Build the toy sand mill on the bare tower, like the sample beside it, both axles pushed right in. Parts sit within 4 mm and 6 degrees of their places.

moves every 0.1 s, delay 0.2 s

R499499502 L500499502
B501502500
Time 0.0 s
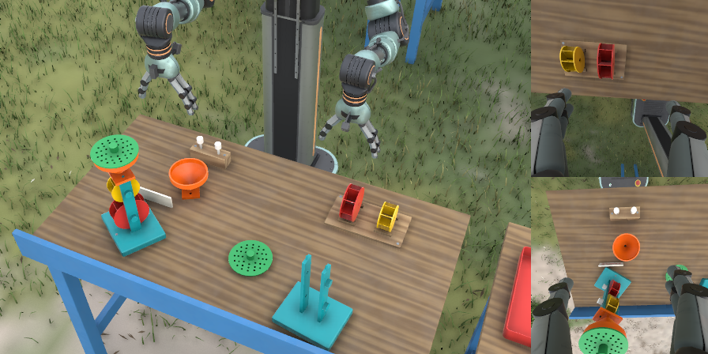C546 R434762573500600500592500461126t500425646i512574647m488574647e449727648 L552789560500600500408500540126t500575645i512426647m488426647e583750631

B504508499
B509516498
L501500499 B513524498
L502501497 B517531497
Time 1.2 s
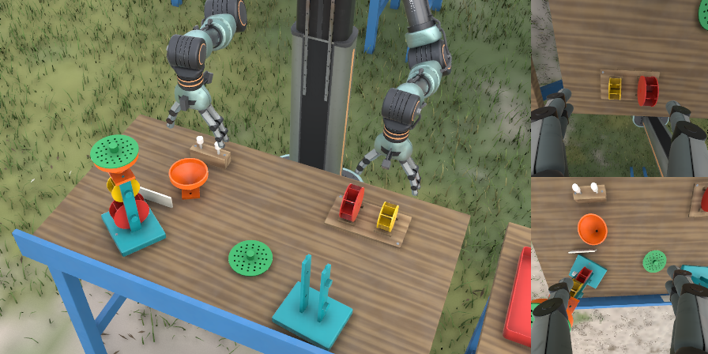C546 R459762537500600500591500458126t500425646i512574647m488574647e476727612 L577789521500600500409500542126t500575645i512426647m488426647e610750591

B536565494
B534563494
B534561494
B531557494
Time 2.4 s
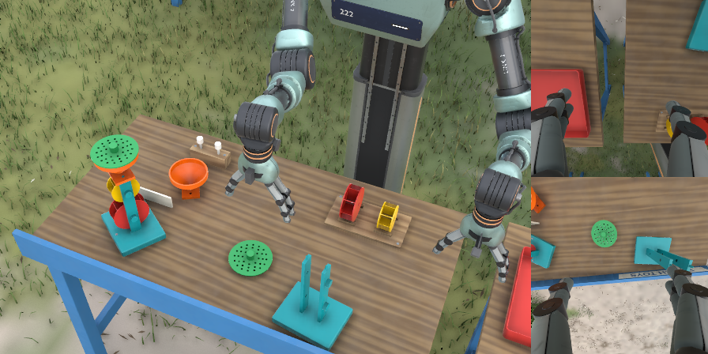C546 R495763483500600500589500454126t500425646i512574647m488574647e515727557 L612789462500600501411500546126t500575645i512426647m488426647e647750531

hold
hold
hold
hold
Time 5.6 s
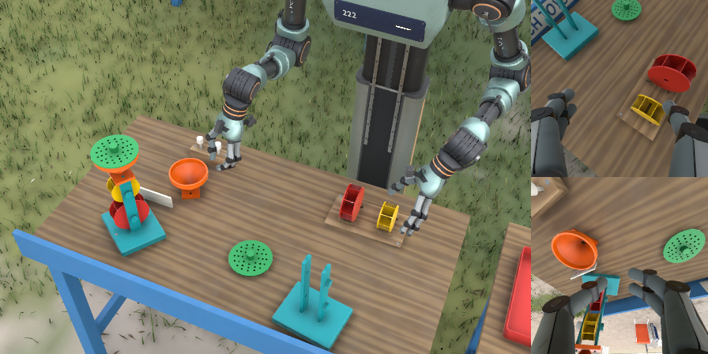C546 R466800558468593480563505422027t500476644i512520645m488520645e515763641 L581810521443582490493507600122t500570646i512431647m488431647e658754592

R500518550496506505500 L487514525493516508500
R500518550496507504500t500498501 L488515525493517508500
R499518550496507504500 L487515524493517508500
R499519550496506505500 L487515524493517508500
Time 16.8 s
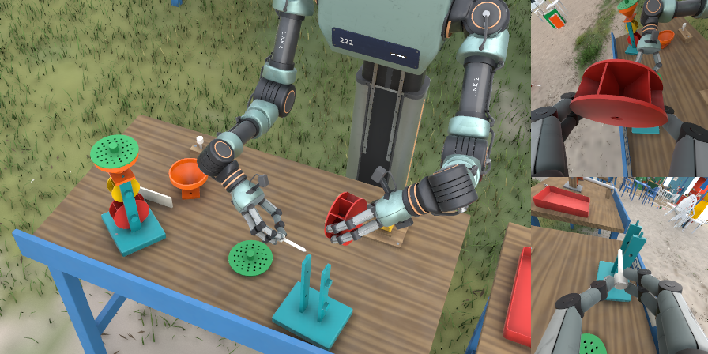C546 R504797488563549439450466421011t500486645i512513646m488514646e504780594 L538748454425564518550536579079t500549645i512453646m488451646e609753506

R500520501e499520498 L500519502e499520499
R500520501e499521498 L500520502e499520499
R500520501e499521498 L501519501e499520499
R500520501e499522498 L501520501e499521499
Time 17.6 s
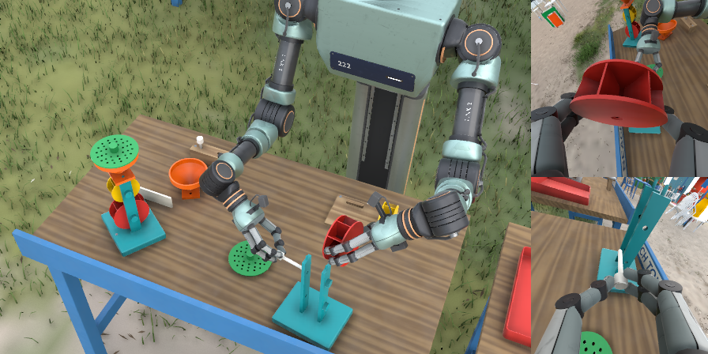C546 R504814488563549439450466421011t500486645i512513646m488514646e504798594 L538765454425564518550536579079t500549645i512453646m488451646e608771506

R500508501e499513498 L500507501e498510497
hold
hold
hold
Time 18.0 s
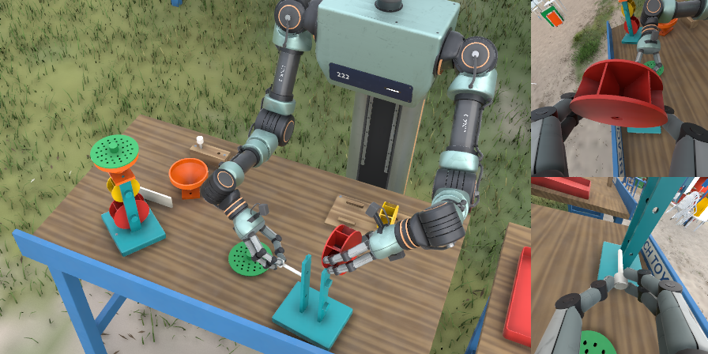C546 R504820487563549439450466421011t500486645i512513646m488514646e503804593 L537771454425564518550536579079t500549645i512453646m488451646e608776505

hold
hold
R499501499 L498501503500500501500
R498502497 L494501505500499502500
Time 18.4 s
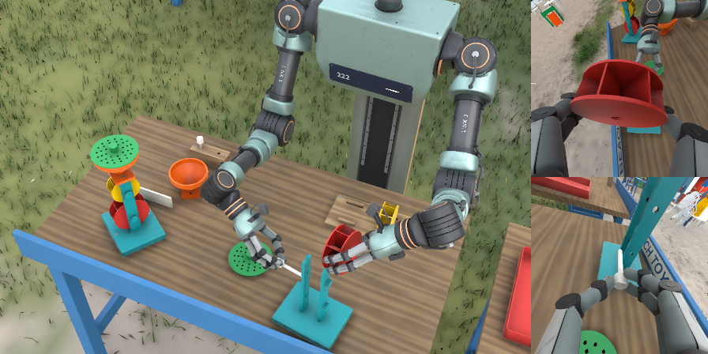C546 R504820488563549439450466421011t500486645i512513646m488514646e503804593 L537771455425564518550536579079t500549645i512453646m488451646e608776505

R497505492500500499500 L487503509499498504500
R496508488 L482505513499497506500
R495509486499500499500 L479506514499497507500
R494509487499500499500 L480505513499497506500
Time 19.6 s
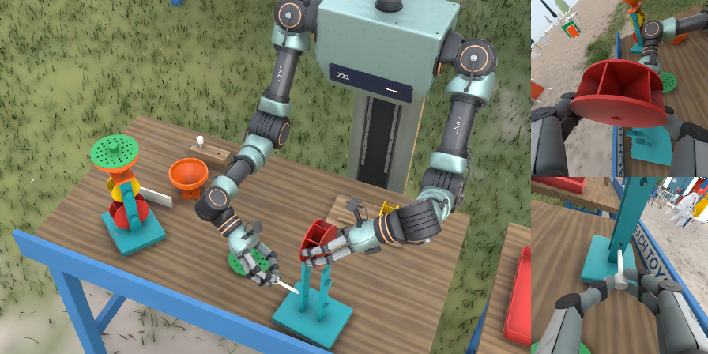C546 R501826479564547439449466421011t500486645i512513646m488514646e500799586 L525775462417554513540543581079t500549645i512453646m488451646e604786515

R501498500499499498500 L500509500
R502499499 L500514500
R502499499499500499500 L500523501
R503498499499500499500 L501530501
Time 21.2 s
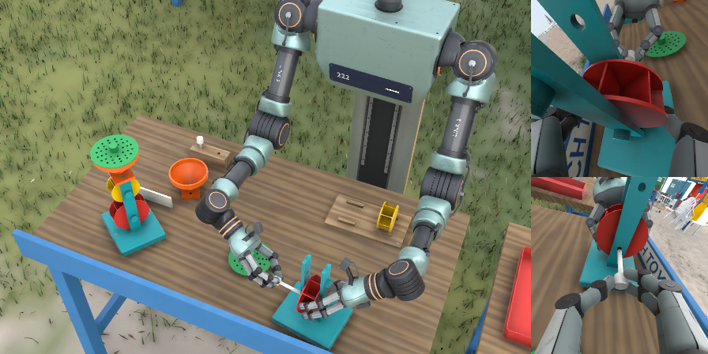C546 R502825478566544439449466421011t500486645i512513646m488514646e500799585 L525827461416553512539543581079t500549645i512453646m488451646e608797527

hold
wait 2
R501498500 L500499502
R503498499500500501500 L500499502500500499500
R506499498
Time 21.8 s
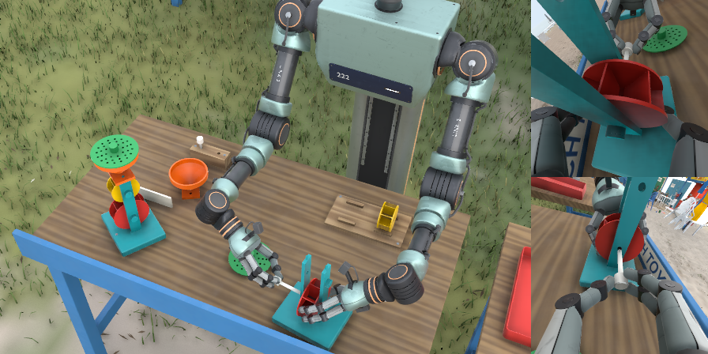C546 R502825478566544439449466421011t500486645i512513646m488514646e500799585 L525829461416554512539543581079t500549645i512453646m488451646e608797527

R508499497
R509499496
R510499495
R511499494
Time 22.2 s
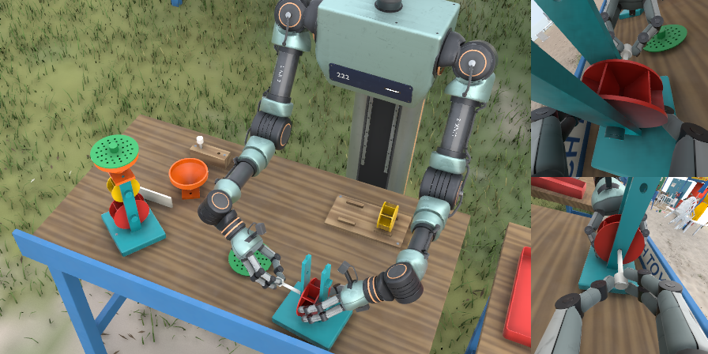C546 R504825477566545439449466421011t500486645i512513646m488514646e502799584 L525829462417554512540543581079t500549645i512453646m488451646e608797527

R512499493
R513498493
R512498494
R511498495
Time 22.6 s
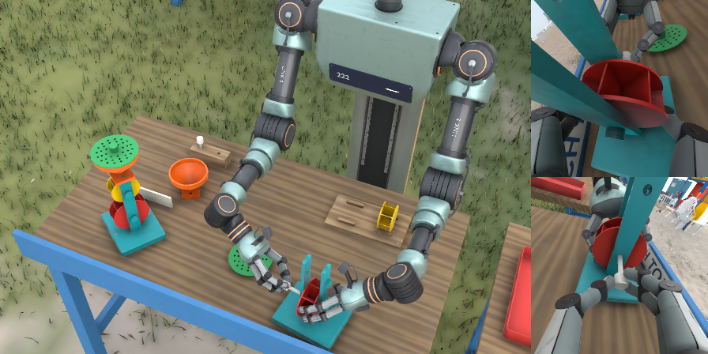C546 R509826474566545439449466421011t500486645i512513646m488514646e505798582 L525829462417554512540543581079t500549645i512453646m488451646e608797527

R510499495
R508499496
R505499498
R504499499
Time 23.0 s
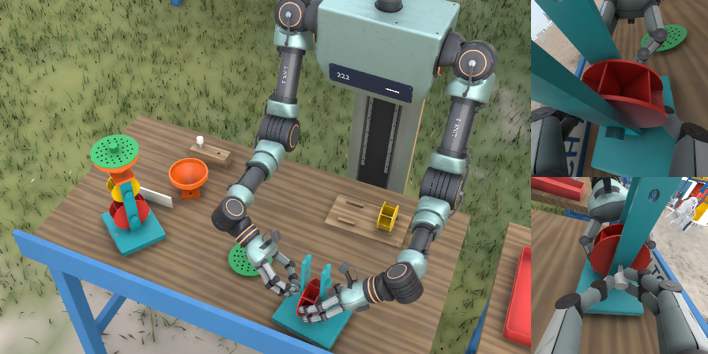C546 R513825471566545439449466421011t500486645i512513646m488514646e507797580 L525829462417554512540543581079t500549645i512453646m488451646e608797527

hold
hold
hold
Rt500507498i500496499m500495499 Lt500495500i500503500m500508500
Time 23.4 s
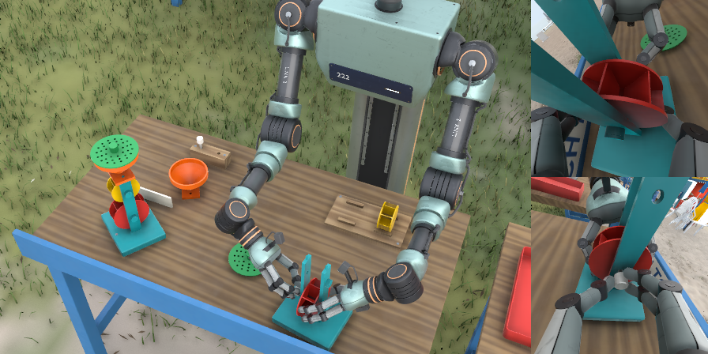C546 R515825470566545439449466421011t500486645i512513646m488514646e508797579 L525829462417554512540543581079t500549645i512453646m488451646e608797527

Rt500501500i500499500m500499500 Lt500501500i500500501m500500501
Rt500498500i500501500m500501500 Lt500501500i500498500m500499500
Rt500497500i500503500m500503500 Lt500502500i500497500m500498500
Rt500497499i500504499m500504499 Lt500503501i500496500m500497500
Rt500492500i500509500m500508500 Lt500508500i500490500m500493500
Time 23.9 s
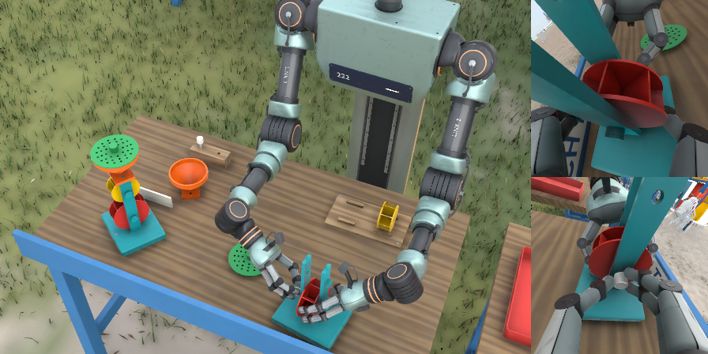C546 R515825470566545439449466421015t500484646i512515647m488516647e508797579 L525829462417554512540543581084t500551645i512451646m488449647e608797527

Rt500492500 Lt500517500i500483500m500484500
Lt500512500i500486500m500487500
Li500492500m500492500
Lm500499500
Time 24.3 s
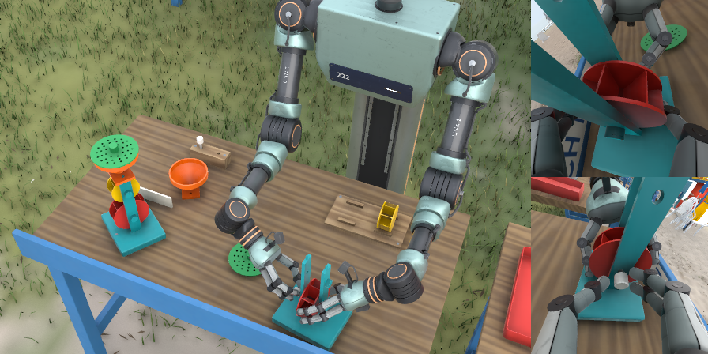C546 R515825470566545439449466421030t500476646i512523646m488523647e508797579 L525829462417554512540543581112t500566645i512437647m488436647e608797527

hold
hold
R499498502
R497498503
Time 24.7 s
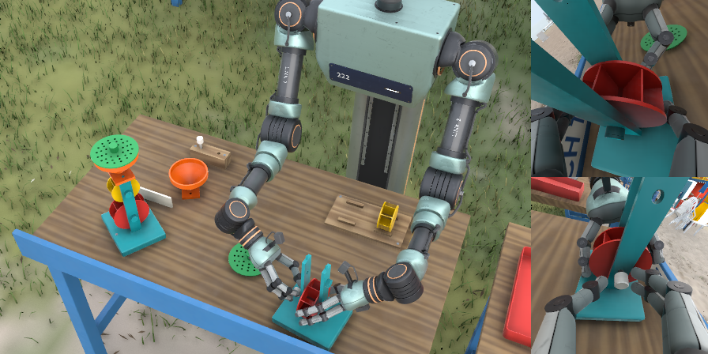C546 R515826470566545439449466421032t500475646i512524647m488524647e508797579 L525829462417554512540543581115t500567645i512434647m488434647e608797527

R494499504
R491499506
R489498505
R488496501
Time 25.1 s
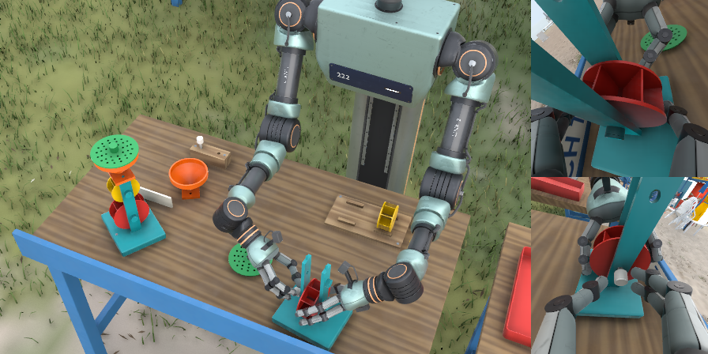C546 R512825472566545439449466421032t500475646i512524647m488524647e507797580 L525829462417554512540543581115t500567645i512434647m488434647e608797527

R490495495
R492495491
R495495489
R499496492
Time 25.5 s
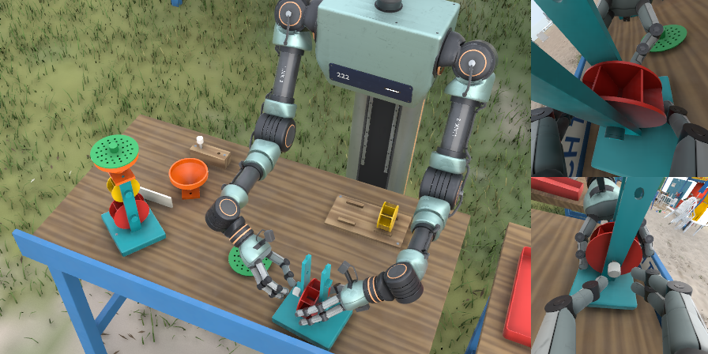C546 R508824470566544439449466421032t500475646i512524647m488524647e503795578 L525829462417554512540543581115t500567645i512434647m488434647e608797527

R502497495
R505498497
R505498497
R504499499
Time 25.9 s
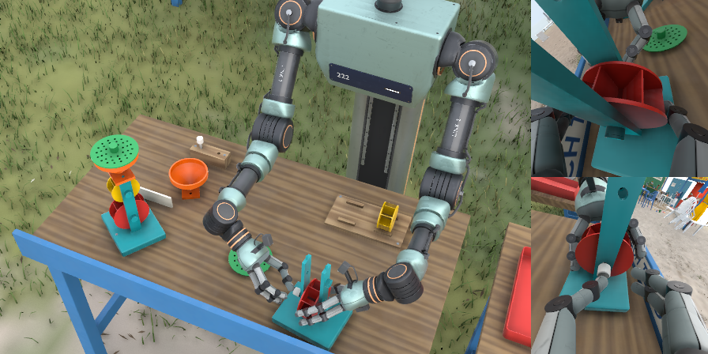C546 R508823467566545439449466421032t500475646i512524647m488524647e502793575 L525829462417554512540543581115t500567645i512434647m488434647e608797527

R503499500
hold
hold
hold
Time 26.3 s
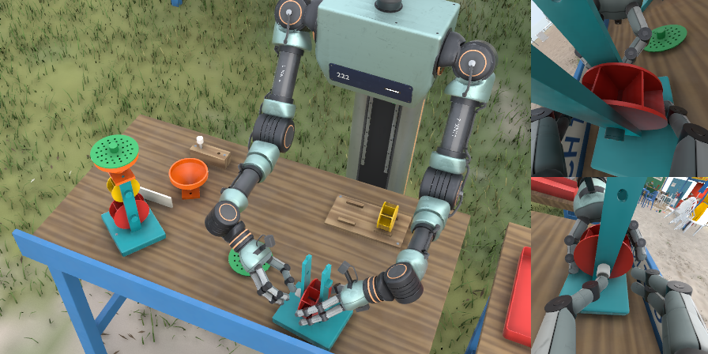C546 R509823466566545439449466421032t500475645i512524647m488524647e503793575 L525829462417554512540543581115t500567645i512434647m488434647e608797527

R500498502t500499500i500501500m500501500 L504496500t500495500i500504500m500503500
R500498503t500498500 L509493500t500494500i500505500m500504500
R500497506 L517488499i500505500m500504500
R501496508t500499500m500501500 L525485499t500497500i500504500m500504500
R501496509 L532485501501500501500m500503500
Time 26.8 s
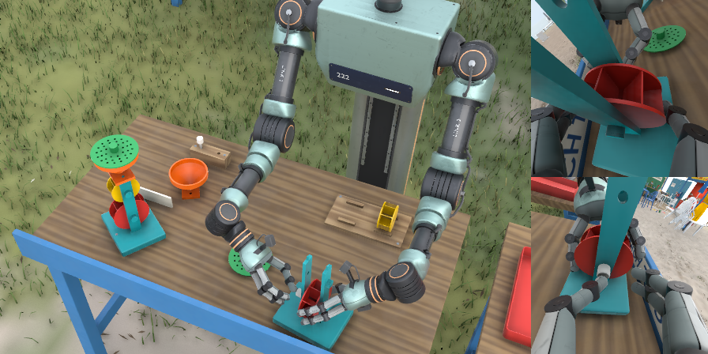C546 R509823467566545439449466421034t500474645i512524647m488524647e503794576 L528828461417554512540543581107t500562645i512438647m488438647e611797527

R501496510 L538489506t500501500i500501500m500499500
R501495511 L545497512502500501500t500498501i500504501m500503501
R502494513 L549503518502501501500t500499500i500501500m500501500
R502494515 L551506522503501502500t500496500i500503500m500503500
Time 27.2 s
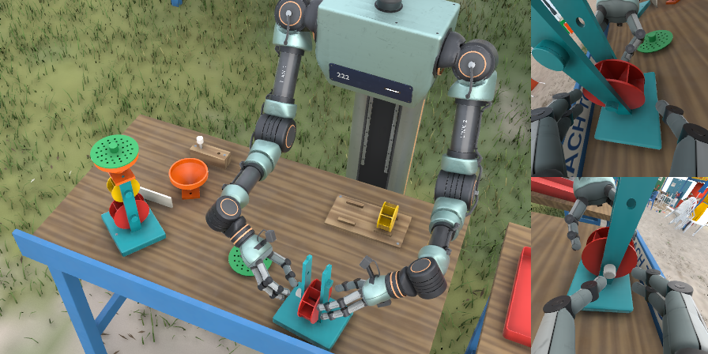C546 R509822470565545439449466421035t500473646i512525647m488525647e505796579 L541823462417554512539542582104t500561646i512441647m488440647e624800528

R502494516 L547507526503501502500t500491501i500507501m500507501
R501494517 L536508534503501502500t500499500i500501500m500500499
R501494516 L523508543503501502500t500503499i500497499
R500495512 L511508549503501502500t500505499
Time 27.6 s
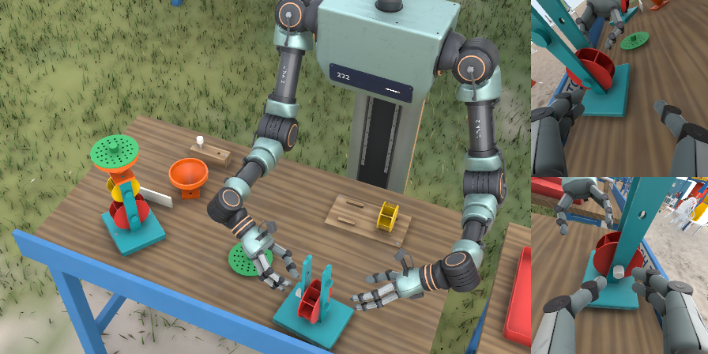C546 R510820476565545439449466421035t500473646i512525647m488525647e506800584 L561826471416552515539540583093t500555646i512446647m488444648e645801537

R500497508 L505508550504501501500
R500498504 L502507540503501501500i500499500m500499500
L501504525
L500501512
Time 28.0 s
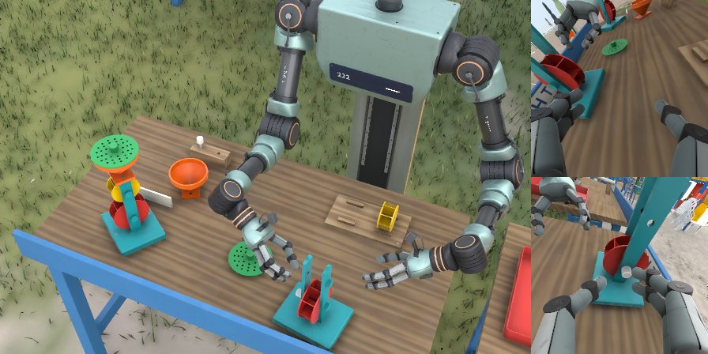C546 R511818480565545439449466421035t500473646i512525647m488525647e507801587 L566829491415549518539537584100t500559645i512442646m488442646e656803550

hold
L500499501
hold
L500499501
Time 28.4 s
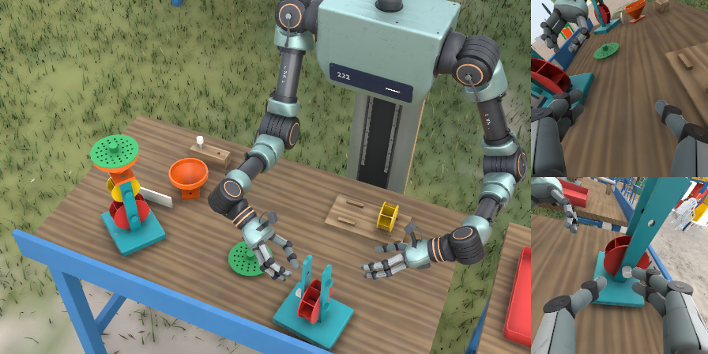C546 R511818480566545439449466421035t500473646i512525647m488525647e507801587 L566830495415548519539536584101t500559645i512442646m488441646e657803553

R500496502e499496499 L500496501e499497499
R500490501e499490498 L500490501e499491499
R500483501e499483498 L500483501e499484500
R500477501e499478498 L500477501e499480499
R500472502e499476498 L500472501e500477499
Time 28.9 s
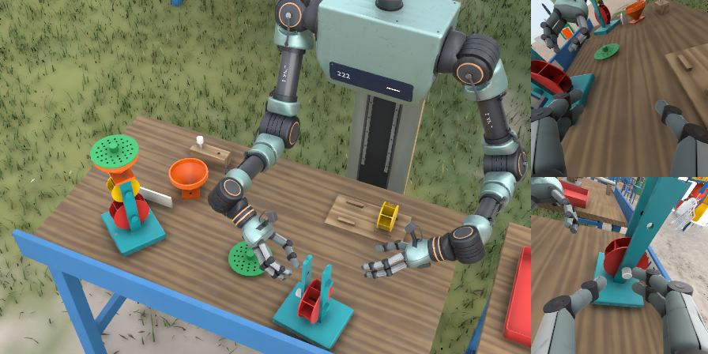C546 R511816480566545439449466421035t500473646i512525647m488525647e507798587 L566828495415548519539536584101t500559645i512442646m488441646e657799553

R500471501e499476498 L500471501e501477498
R500475501e499477498 L500475501e500478499
R500477501e499477498 L500477501e499479500
R500478502e499477499 L499478501e498479500
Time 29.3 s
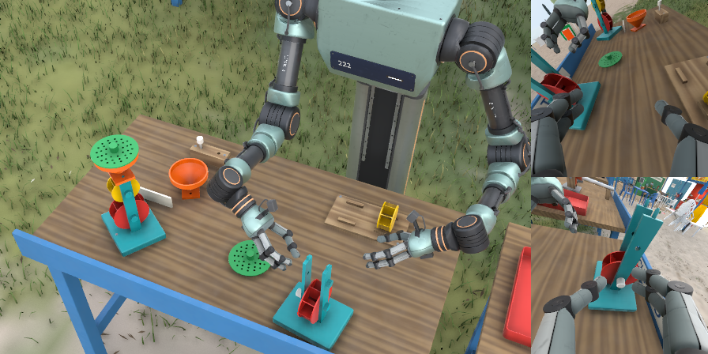C546 R511805480566545439449466421035t500473646i512525647m488525647e507788587 L566817495415548519539536584101t500559645i512442646m488441646e657790552

R500477502e499477499 L499477501e499478500
R500478502e499477499 L500478501e499478500
R500476501e499476498 L500476501e500477499
R500477501e499476498 L500477501e499478500
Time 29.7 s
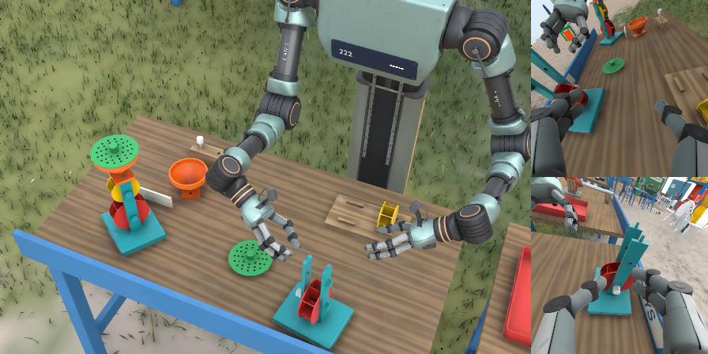C546 R511796480566545439449466421035t500473646i512525647m488525647e507779587 L566808495415548519539536584101t500559645i512442646m488441646e657780552

R500476501e499476498 L500476501e499478499
R500477501e499477498 L500477501e499478500
R500477501e499477498 L500477502e499478500
R500479501e499477499 L500479502e498479500
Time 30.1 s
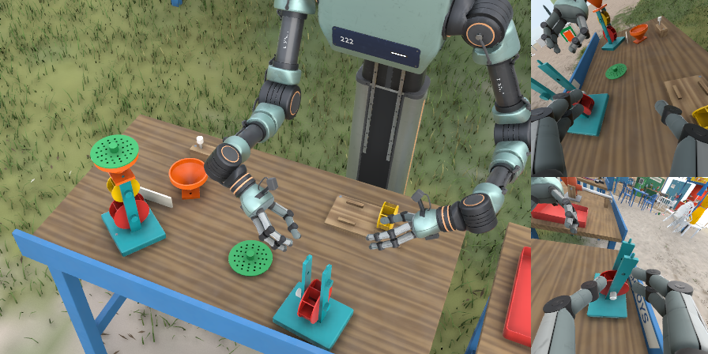C546 R511786480566545439449466421035t500473646i512525647m488525647e507770587 L566798495415548519539536584101t500559645i512442646m488441646e657771552

R500483502e499478499 L500483501e497480501
R500490502e499486499 L500491501e497488501
hold
hold
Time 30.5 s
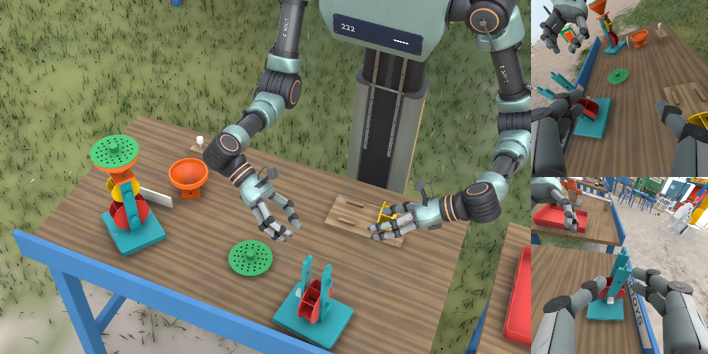C546 R511779480566545439449466421035t500473646i512525647m488525647e507762587 L566791495415548519539536584101t500559645i512442646m488441646e657763553

R500499501
R500498501500500500500
hold
R498499505501499501500 L501499502
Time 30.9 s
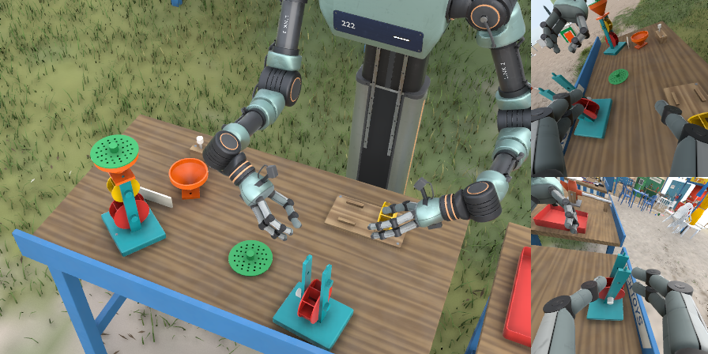C546 R511779480566545439449466421035t500473646i512525647m488525647e507762587 L566791495415548519539536584101t500559645i512442646m488441646e657763553

R496501511501499503500 L503502504501500500500
R491505522502499507500 L506506508
R485508535504498512500 L509511513501500501500
R480511545505497516500 L512514517
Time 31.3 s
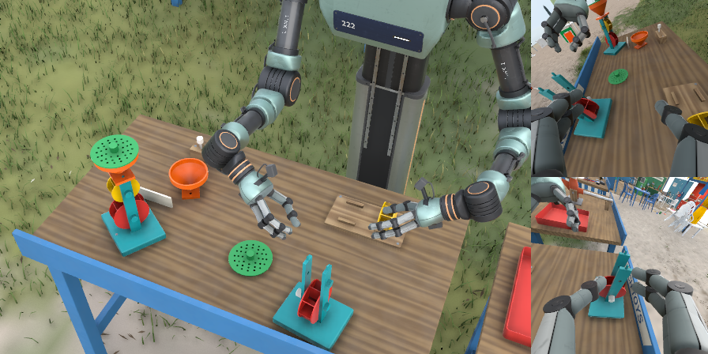C546 R510780483565547440451466420035t500473646i512525647m488525647e507763590 L567792495415548519539536585101t500559645i512442646m488441646e658763554

R478512549506496517500 L513516518501500501500
R479512549506496517500 L513516517
R478513550506496518500 L513517517502500501500
R478513549506496517500 L514516517
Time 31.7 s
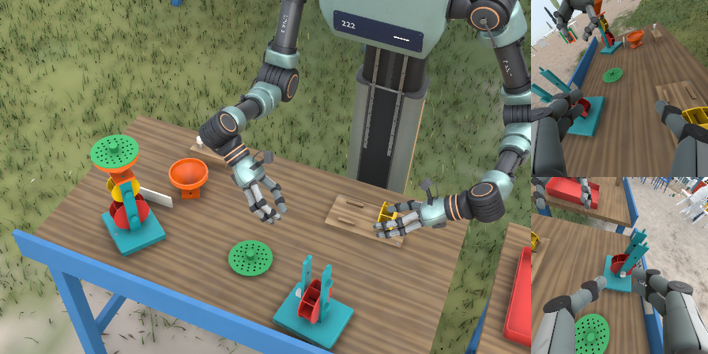C546 R502785501555565447462463415035t500473646i512525647m488525647e504768602 L572798502414547520539535585101t500559645i512442646m488441646e663762559

R478514550506496517500 L514517517
R479513549506497517500 L513516517501500500500
R478513550506497518500 L513517518502501501500
R479513549506496518500 L514516517
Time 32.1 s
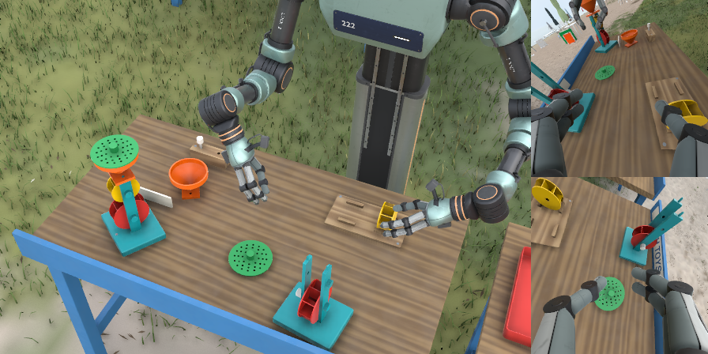C546 R492791521539581456477462410035t500473646i512525647m488525647e501770618 L578805508414546521538534586101t500559645i512442646m488441646e667760564

R479514549506496518500 L514516517501500501500
R479513549506497517500 L514516517501500500500
R479514550506497517500 L514517517502500500500
R479514549506496517500 L513517517
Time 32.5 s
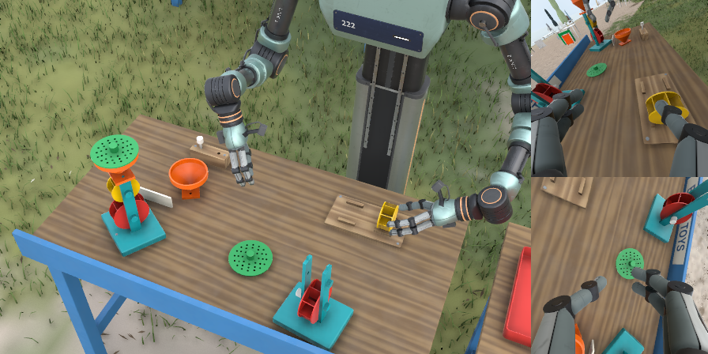C546 R483797542519592464490466407035t500473646i512525647m488525647e497768636 L583812515413544522538532586101t500559645i512442646m488441646e670758568

R479514549506496518500 L513517517502500501500
R478514550506497518500 L514517517
R479514550506497518500 L514516517501501501500
R479514550506497517500 L513516517501501500500
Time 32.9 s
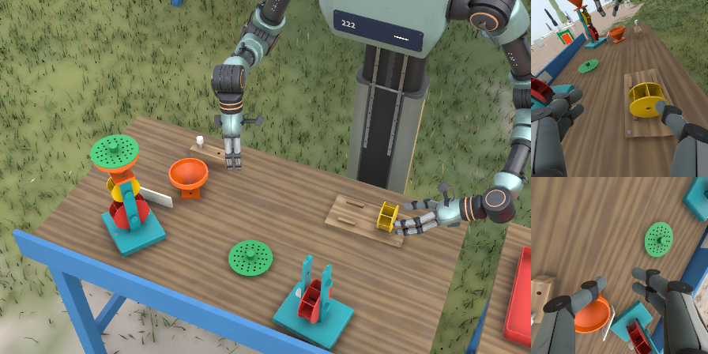C546 R474803562497596473503473404035t500473646i512525647m488525647e493760657 L589820522413543523538531587101t500559645i512442646m488441646e671758572

R479515550506496518500 L513516516
R479515550506496518500 L511514514501500500500
R479514549506497518500 L507509510501500501500
R479514548506497517500 L504505505
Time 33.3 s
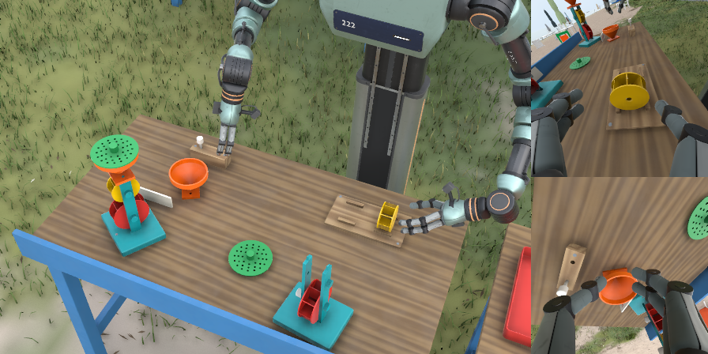C546 R465810583474595480513483402035t500473646i512525647m488525647e488746675 L594826528413542524539530587101t500559645i512442646m488441646e671757575

R480515547505497517500 L502502502
R483512540504497514500
R488508529504498510500
R493504516503499506500
